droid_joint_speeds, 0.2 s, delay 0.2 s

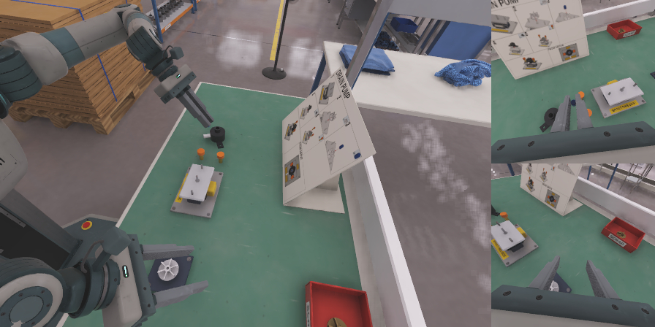R joints 77 41 -72 126 -124 72 46, 626 -65 108, 55 42 -72, 62 -79 1, 66. L joints 93 80 -82 139 -114 69 53, 543 354 142, 66 -13 -74, -19 -98 0, 13. Torso joints 565. Base. Camera 714 -188 590, -4 66 -75, 98 16 8

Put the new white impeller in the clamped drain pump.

[-0.21, 0.05, -0.07, 0.11, -0.21, -0.08, -0.02, 0.49, 0.00, 0.00, 0.00, 0.00, 0.00, 0.00, 0.00, 1.00, 0.001, 0.000, 0.000, 0.00]
